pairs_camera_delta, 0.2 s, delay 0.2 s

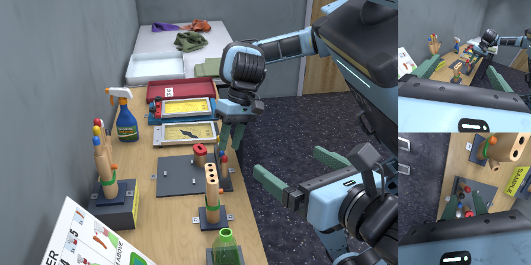R 80 33 934, -19 93 32, -79 4 -61, 35. L 145 49 550, -46 -36 81, 89 -22 41, 110. Base. Camera 636, -5 -86 -51

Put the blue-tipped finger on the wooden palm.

R: position x=-12 y=-15 z=+25 rotation rx=-5.5 ry=+15.6 rz=-2.9 | L: position x=+0 y=+0 z=+0 | base forward=+0 left=+0 turn_left=+0.0
